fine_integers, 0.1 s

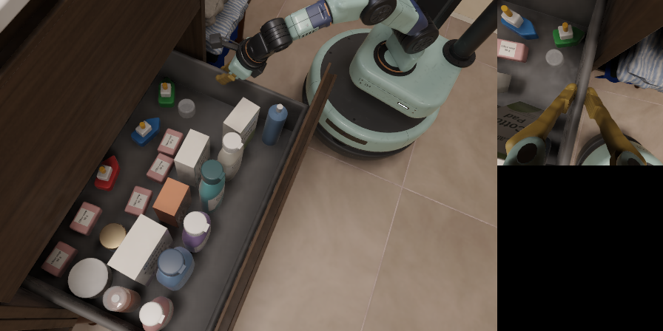R 372 -334 121, 8 -46 -88, -99 -16 0, 12. Camera 848 -41 915, -36 -13 -93, -54 84 9
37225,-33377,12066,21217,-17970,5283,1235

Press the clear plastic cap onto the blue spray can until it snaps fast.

37154,-33388,12086,21223,-17966,5269,826
